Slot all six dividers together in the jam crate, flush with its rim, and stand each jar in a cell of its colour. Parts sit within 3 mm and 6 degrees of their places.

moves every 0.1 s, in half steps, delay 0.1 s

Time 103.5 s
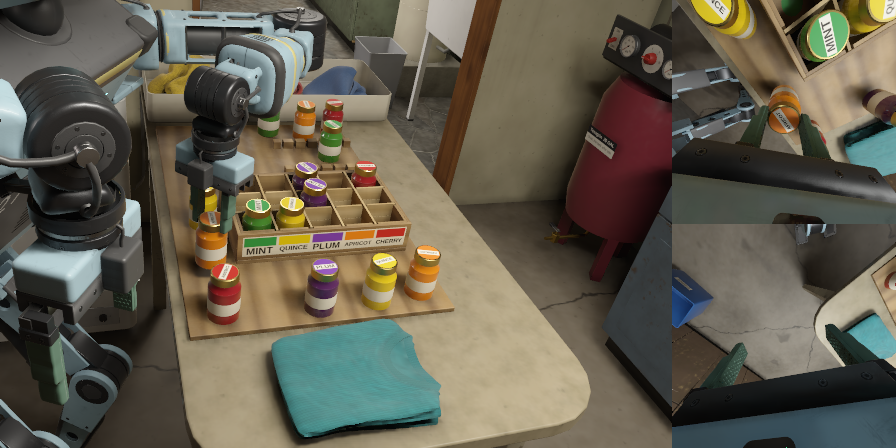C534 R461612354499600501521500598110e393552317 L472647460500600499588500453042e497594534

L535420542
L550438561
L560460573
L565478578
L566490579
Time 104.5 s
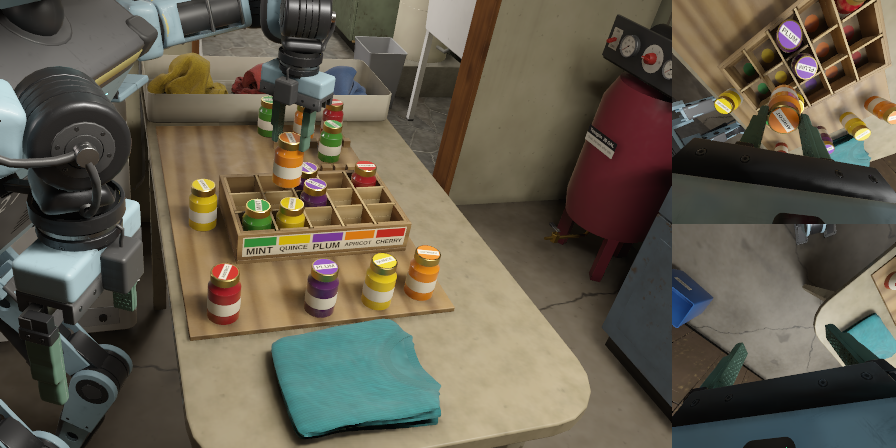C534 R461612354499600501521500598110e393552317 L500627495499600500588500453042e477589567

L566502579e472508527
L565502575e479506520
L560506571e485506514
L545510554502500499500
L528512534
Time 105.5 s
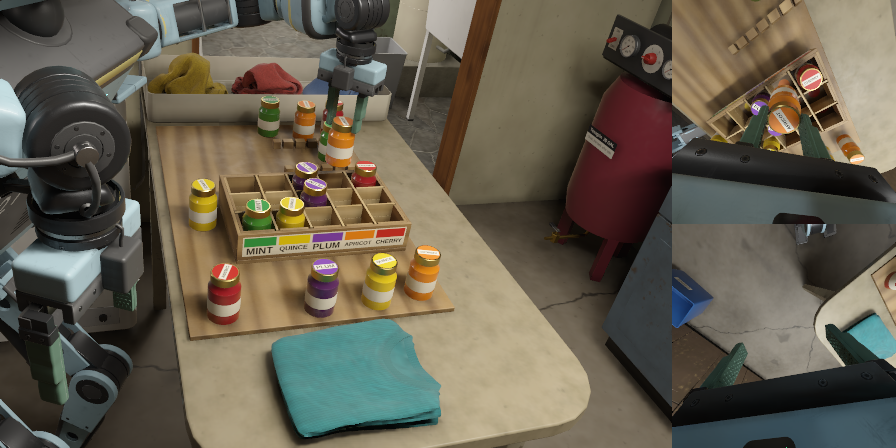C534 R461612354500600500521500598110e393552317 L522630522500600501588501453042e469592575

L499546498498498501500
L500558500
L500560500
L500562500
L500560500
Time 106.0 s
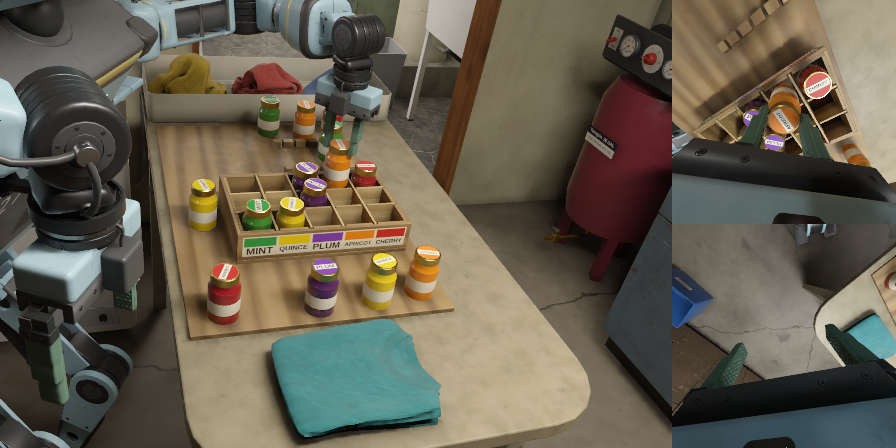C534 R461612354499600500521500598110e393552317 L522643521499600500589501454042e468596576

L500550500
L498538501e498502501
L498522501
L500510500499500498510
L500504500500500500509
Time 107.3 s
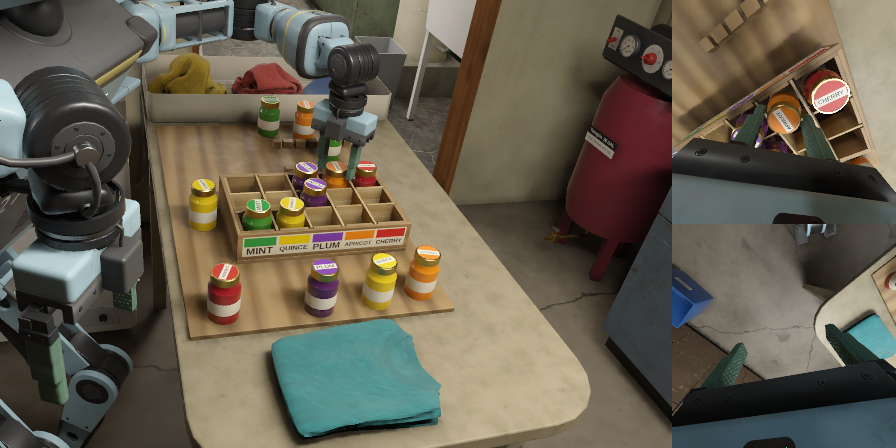C534 R461612354499600500521500598110e393552317 L521654521499600500589501454051e468599576

L501460497500500500507
L506452482
L510458463
L518470435
L524484414500500500500
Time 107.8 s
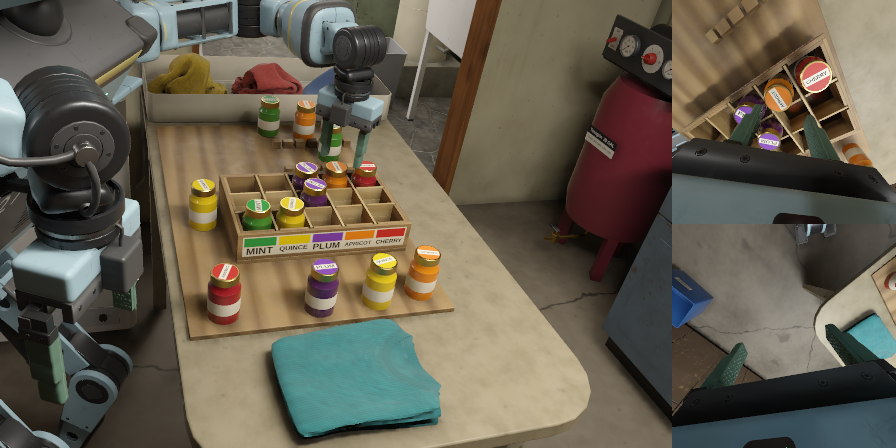C534 R461612354500600500521500598110e393552317 L523645517499600500589501454058e471596574

L527494403
L526498401e557490429
L526500401
L528500400
L526502401
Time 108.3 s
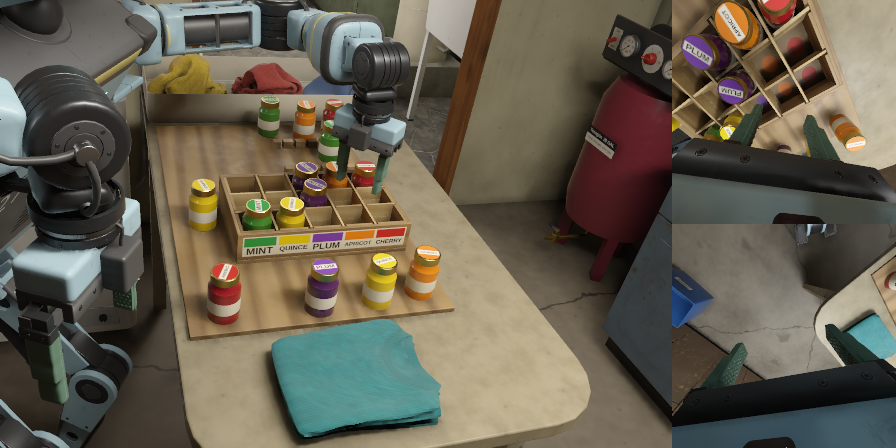C534 R461612354499600500521500598110e394551317 L531643489499600500589501454058e487595555

L526500401
L527500403501500497500
L527502403
L526510409e523496408
L522518418e514500421
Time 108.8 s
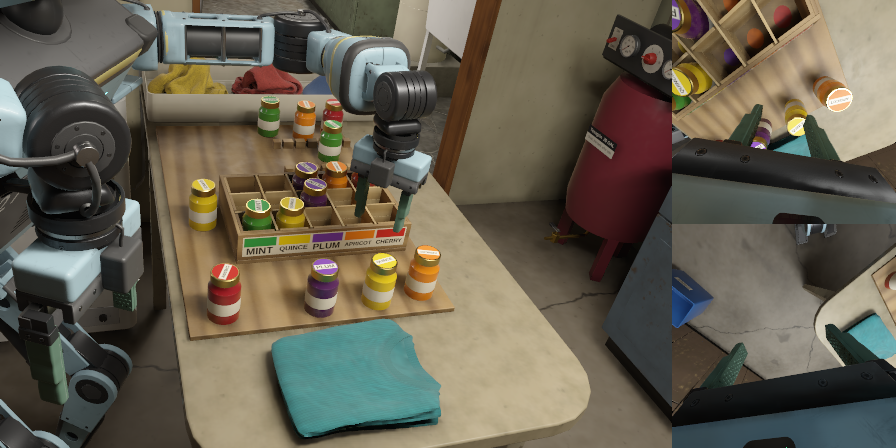C534 R461612354499600500521500598110e394551317 L538643463500600501589500454058e498595531

L516524446e509508443
L507528474e503512475
L502520492
hold
hold
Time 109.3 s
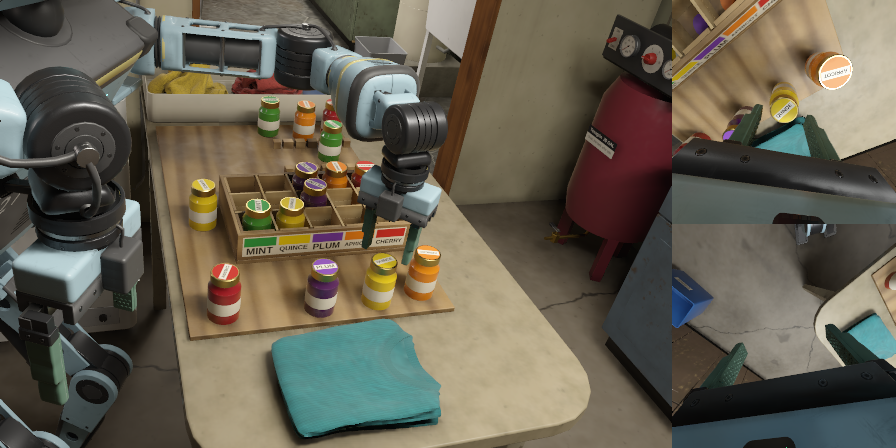C534 R461612354499600500521500598110e394552317 L541649453500600501589500454058e500597518

hold
L501518502
L501536502
L501536502
L500522500
L500512500
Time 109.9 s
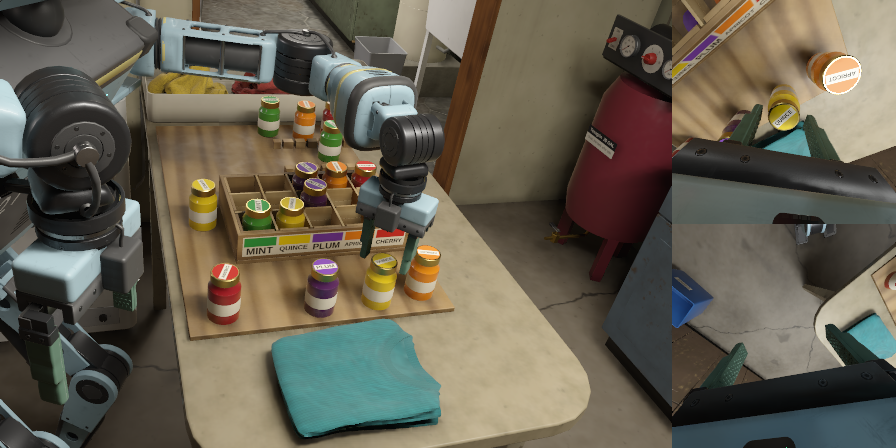C534 R461612354499600500521500598110e393552317 L541654453500600500589500454058e500600518

hold
hold
L500500500501500502476
hold
hold
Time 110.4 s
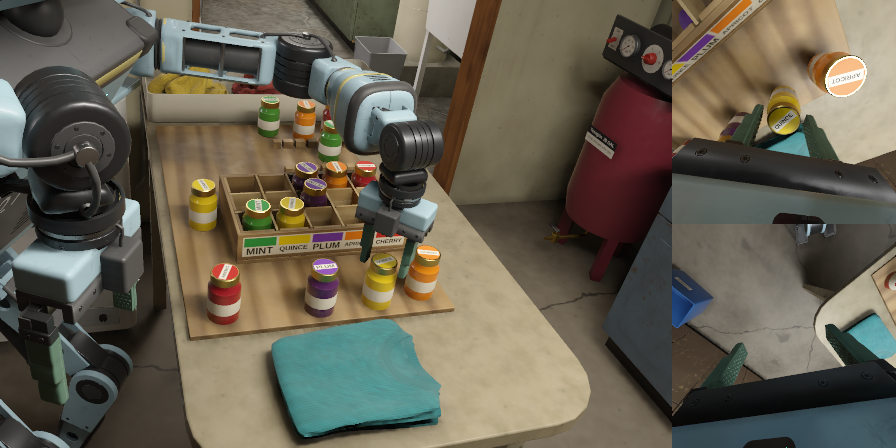C534 R461612354499600500521500598110e393552317 L541656453500600501589501454049e500601518

hold
hold
hold
L500482500
L500460500
L497434502
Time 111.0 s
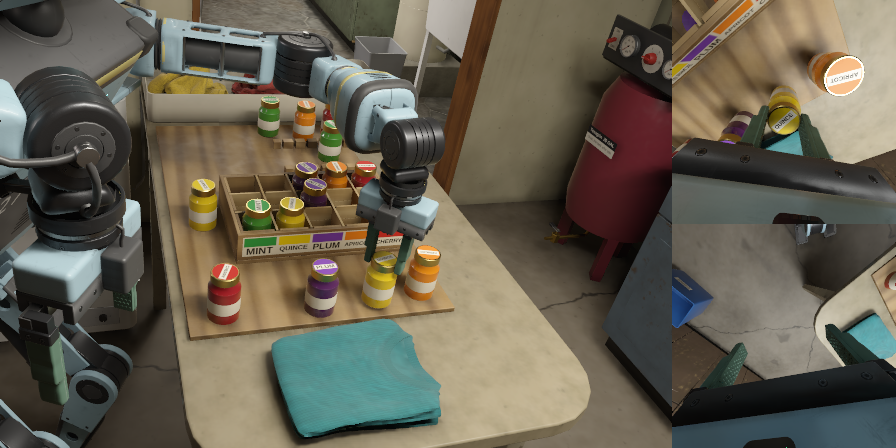C534 R461612354499600500521500598110e393552317 L541653453500600501589501454042e500600518

L494418509
L481414526e494456532
L465426543e488458557
L451446561
L444464573
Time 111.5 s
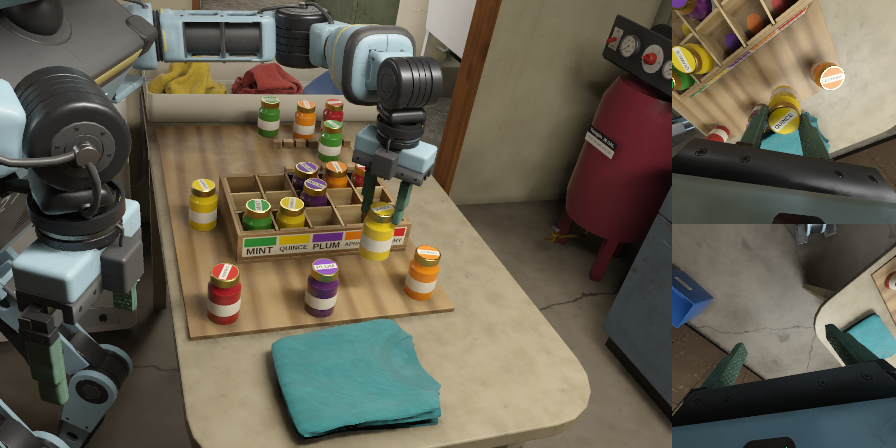C534 R461612354500600501521500598110e393552317 L536633460500600501589500454042e499590524

L440480577498500501500
L438490581
L436498582
L436500580
L436500580e450502586
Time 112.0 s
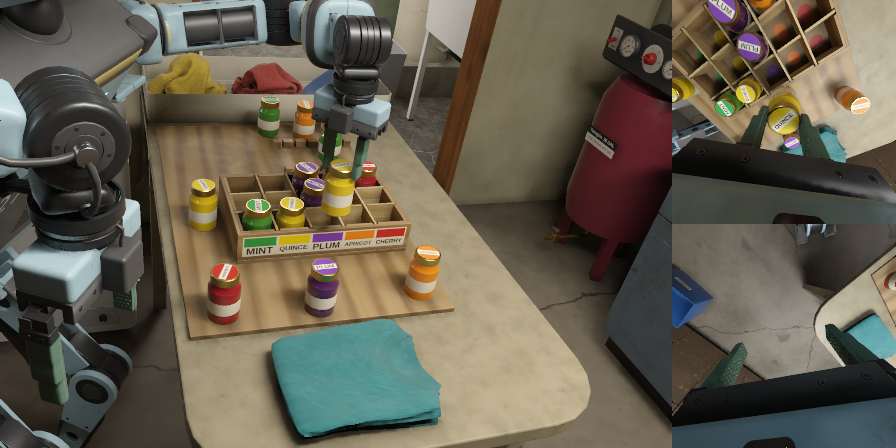C534 R461612354499600501521500598110e393552317 L519629481500600500589500454042e491590548

L436500580e443498583
L436498580
L436498580
L440502577
L445500570
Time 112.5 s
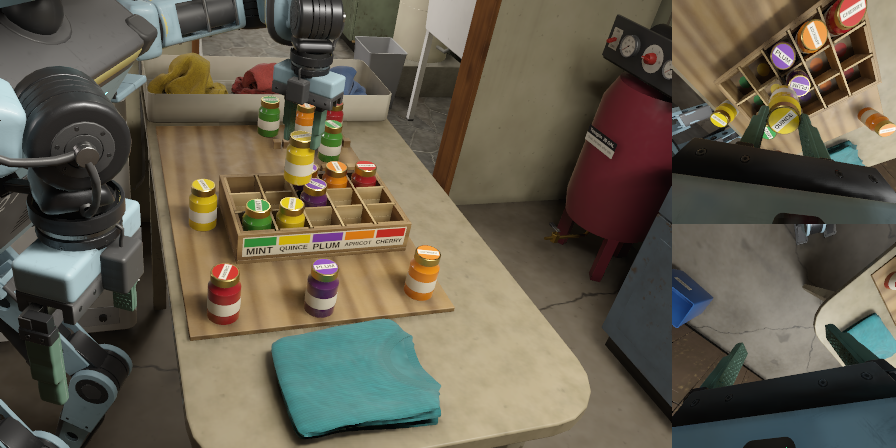C534 R461612354499600501521500598110e393552317 L502629502500600500589500454042e474591570

L457500555
L471500537
L487500517
L496498505
hold
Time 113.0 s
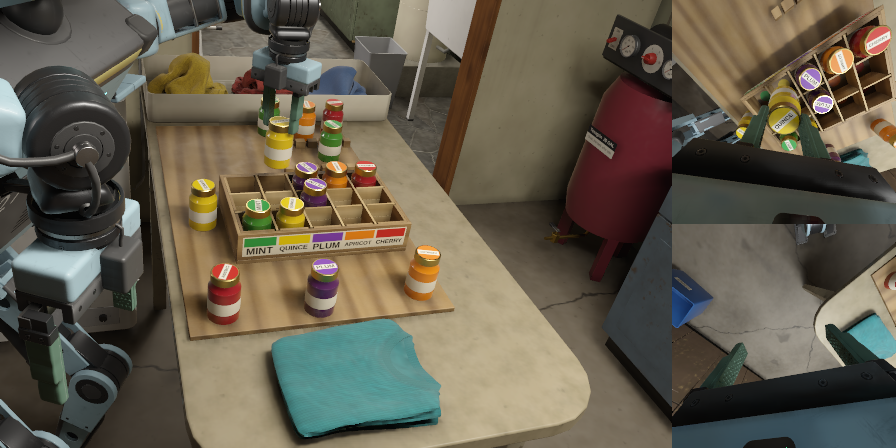C534 R461612354499600501521500598110e393552317 L493629513500600500589500454042e461593581

hold
L500522500
L500546500
L500558500
L499560498
L499562498
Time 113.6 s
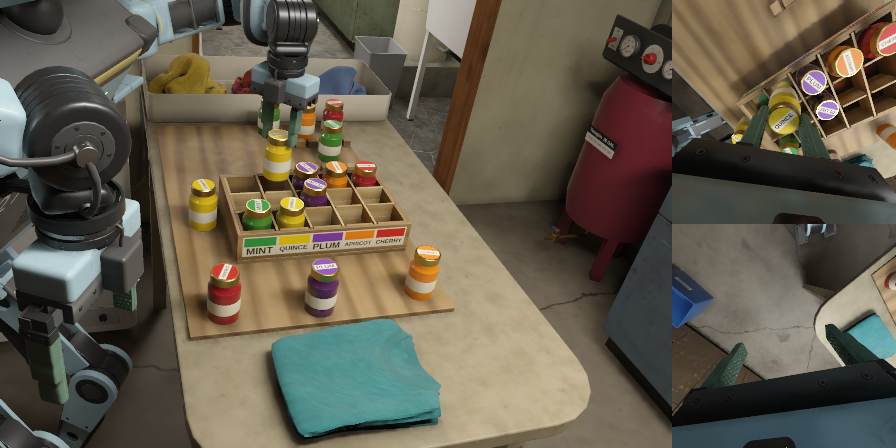C534 R461612354499600500521500598110e394551317 L493636513500600500589500454042e460595581

L500560500
L500550500
L498538501
L498522501
L500510500502500499510
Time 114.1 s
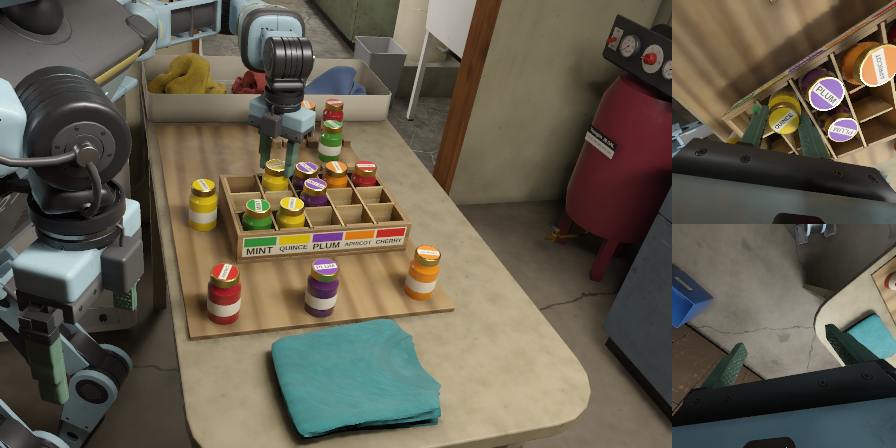C534 R461612354499600500521500598110e393551317 L493652513500600500589500454042e459599582

hold
hold
hold
hold
hold
L500480500
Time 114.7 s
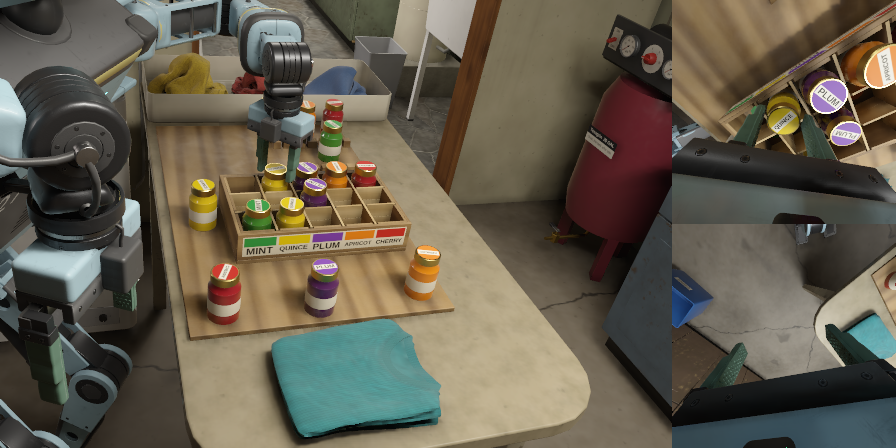C534 R461612354499600500521500598110e394551317 L493654513500600500589500454052e459600582

L501460497500500500506
L507454481e520482490
L513456461
L523470434
L530484415
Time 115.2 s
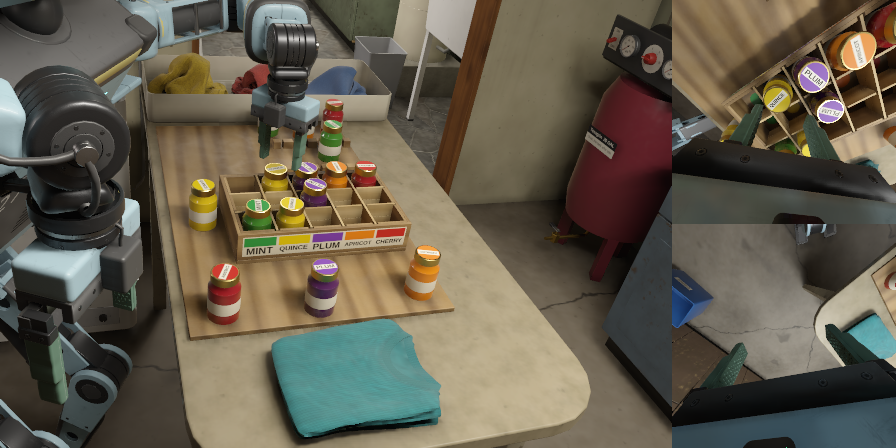C534 R461612354499600500521500598110e394551317 L495644507500600500589500454058e464596579

L533494406
L533498402e576494417
L533500402e568490413
L534500403
L534500403497502499500
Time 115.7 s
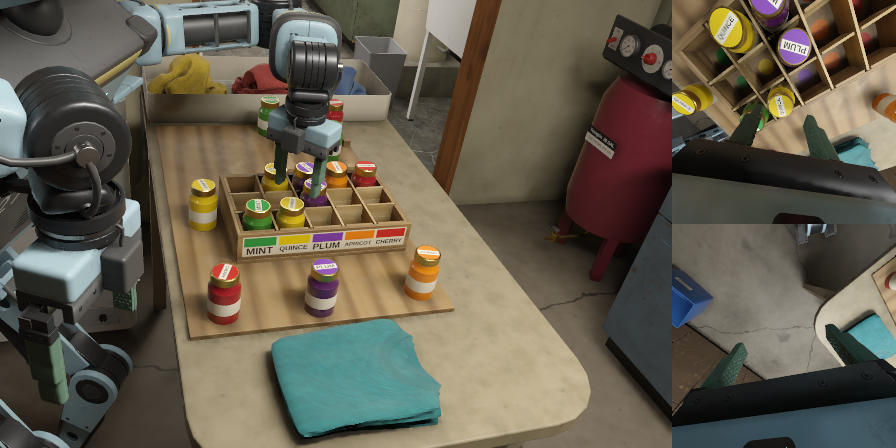C534 R461612354499600500521500598110e394552317 L504643484500600501589501454058e485595558

L532500404
L531500403
L532502404e531492406
L531510410
L529518418
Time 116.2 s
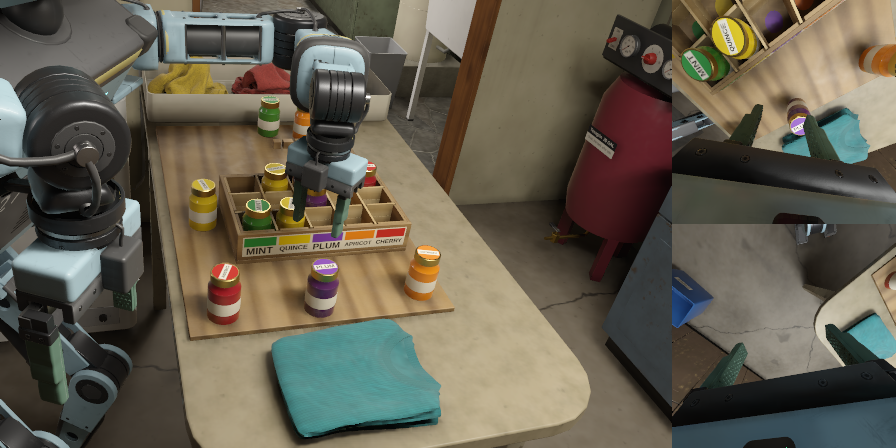C534 R461612354500600500521500598110e394551317 L514643455500600500588500453058e497595533

L518528446
L509528473
L505520492
hold
hold
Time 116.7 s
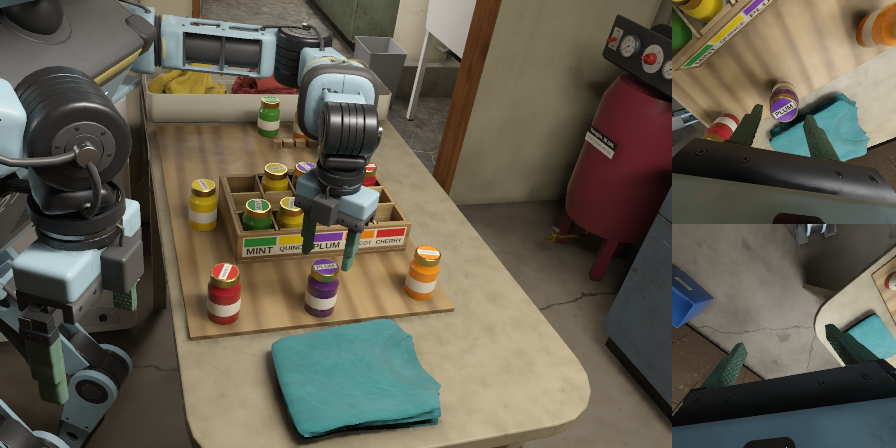C534 R461612354499600500521500598110e394551317 L518649445500600500588500453058e500597520

hold
L500518500500498500500
L498534501
L499534503
L501524502
L500512500
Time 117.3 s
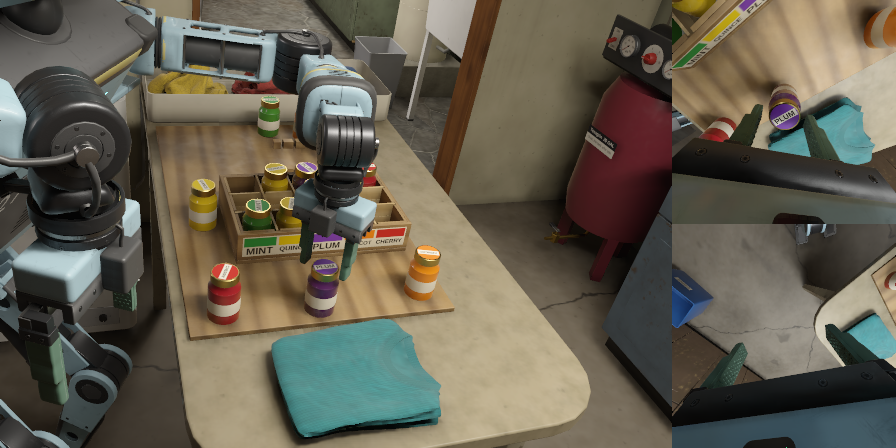C534 R461612354499600500521500598110e394551317 L517653445500600500589500454058e500600520

hold
hold
L500500500503500501476
hold
L500500500500500500500
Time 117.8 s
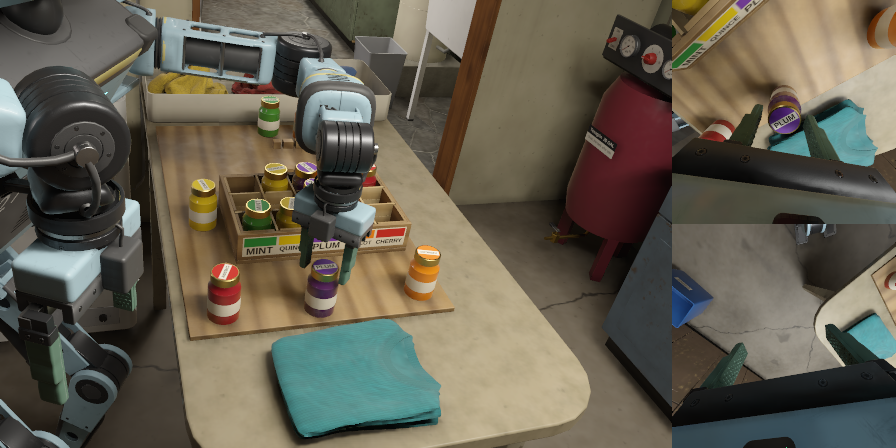C534 R461612354499600500521500598110e394551317 L517656445500600500589500454055e500601520

hold
hold
hold
L500484500
L500462500
L500438504e501464502
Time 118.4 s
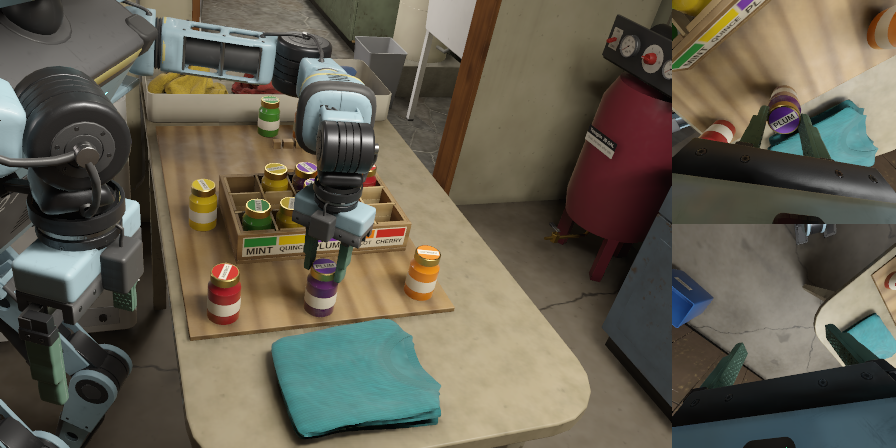C534 R461612354499600500521500598110e394551317 L517655445500600501589501454042e500601520

L500424514e498454513
L501426539
L500436564
L500452583
L499466590
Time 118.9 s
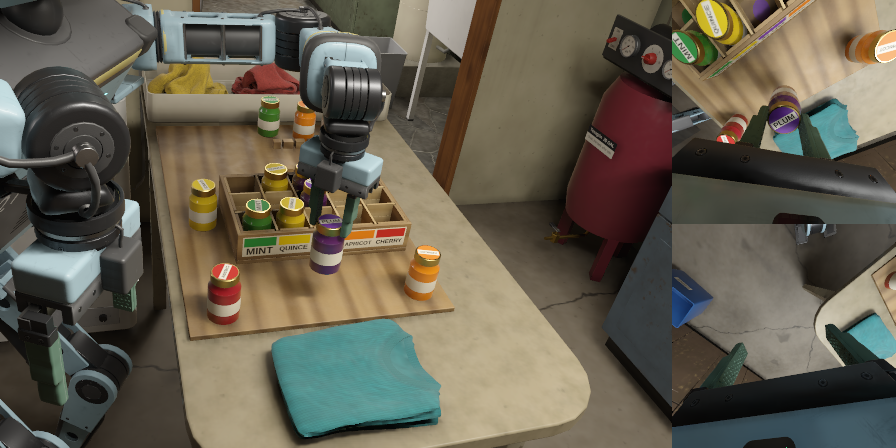C534 R461612354499600501521500598110e393552317 L517637453500600500589500454042e498592527

L500478594
L498484595e468494581
L499486593e465494576
L499488585e463496570
L497490563
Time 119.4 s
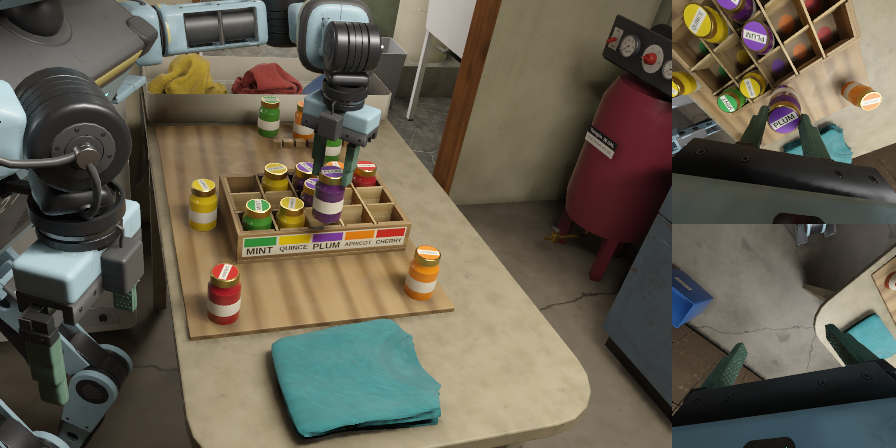C534 R461612354499600501521500598110e393552317 L517631478500600500589500454042e490590549

L499494543500500500500
L501494521
hold
hold
hold
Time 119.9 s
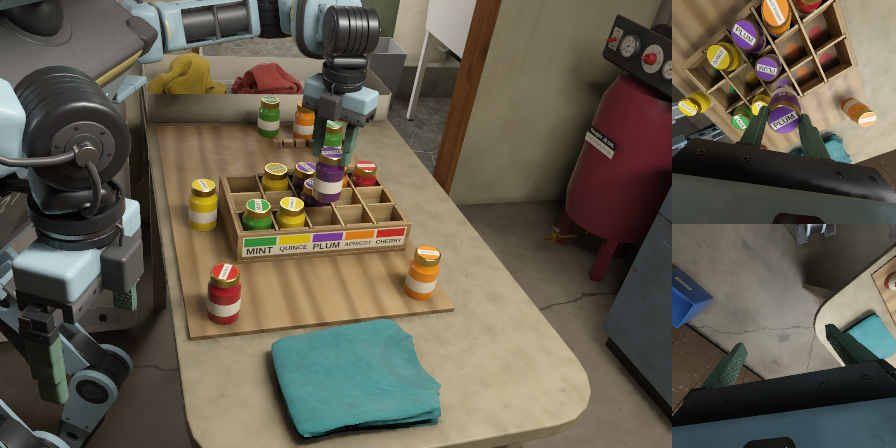C534 R461612354500600501521500598110e393552317 L516629489500600500589500454042e485590557

L499522498501500502500
L499546498
L502560499501500502500
L500562500
L500564500
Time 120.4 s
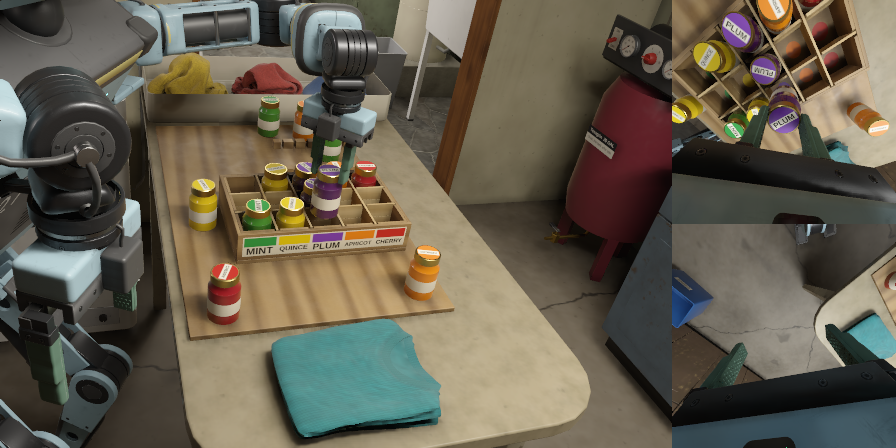C534 R461612354499600500521500598110e393552317 L517639488499600501589501454042e485594558

L500560500
L500550500
L500538500e498512501
L500520500e498502504
L500510500500500500510
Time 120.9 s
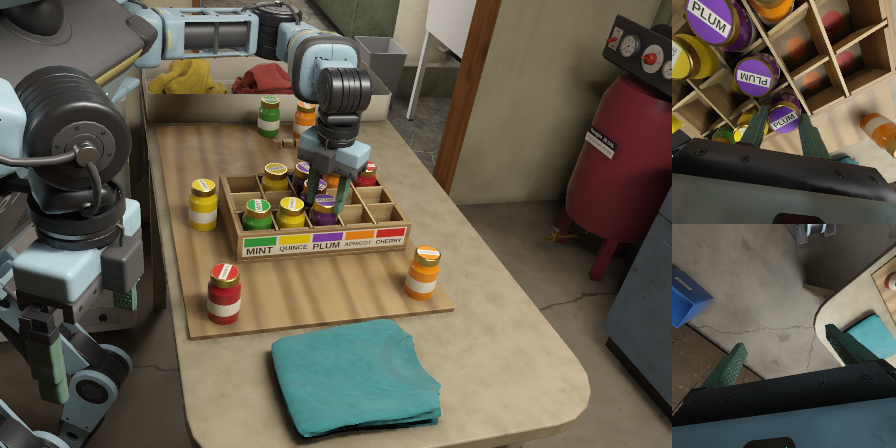C534 R461612354499600500521500598110e393552317 L517653488499600501589501454042e485600558

L500504500500500500509
hold
hold
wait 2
L500478500
L502456499500500500507
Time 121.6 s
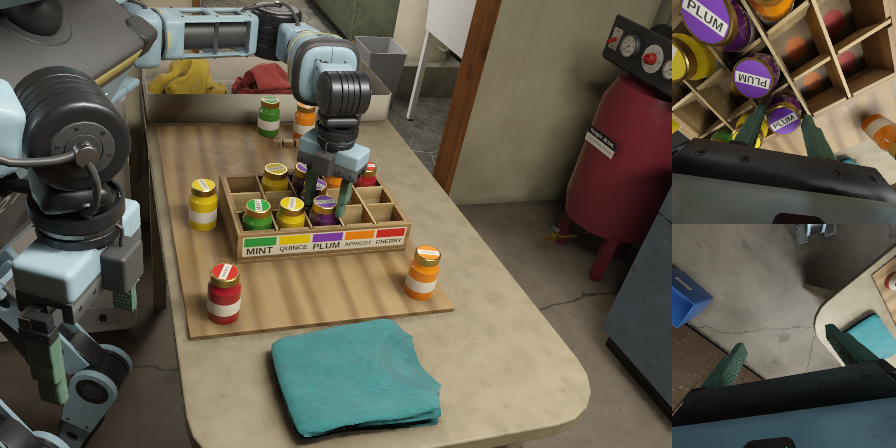C534 R461612354499600500521500598110e393552317 L517654488499600501589501454051e485600558

L514444489
L533444477
L559456463
L580470450e539480426
L589484442e538484417
